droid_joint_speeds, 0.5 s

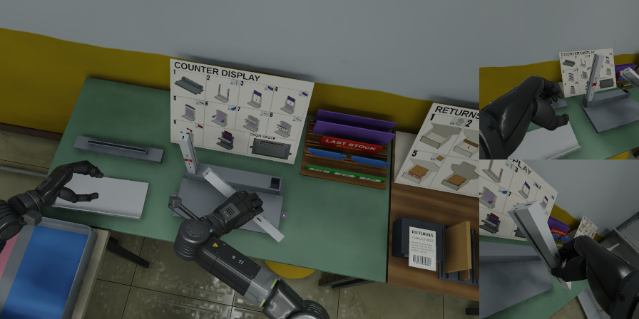R joints 129 1 -96 82 58 -103 99, 618 29 174, 29 -17 -94, 85 -40 33, 18, tips 15 34 126, 23 67 128, 5 68 127, -12 73 122, -27 76 109. L joints 137 95 -89 112 99 -57 45, 505 392 236, 36 -56 -75, -93 -27 -25, 37, tips 15 -21 125, 21 -73 125, 4 -73 125, -12 -73 122, -28 -76 109. Torso joints 111. Base. Camera 372 -50 1163, 35 13 -93, 39 -92 2

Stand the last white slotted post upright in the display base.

[-0.02, 0.07, 0.06, -0.13, -0.13, 0.03, 0.50, 0.97, 0.000, 0.000, 0.000, 0.000, 0.000, 0.000, 0.000, 0.000, 0.000, 0.000, 0.000, 0.000, 0.000, 0.000, 0.000, 0.00, 0.00, 0.00, 0.00, 0.00, 0.00, 0.00, 0.61, 0.000, 0.000, 0.000, 0.000, 0.000, 0.000, 0.000, 0.000, 0.000, 0.000, 0.000, 0.000, 0.000, 0.000, 0.000, 0.000, 0.000, 0.000, 0.000]
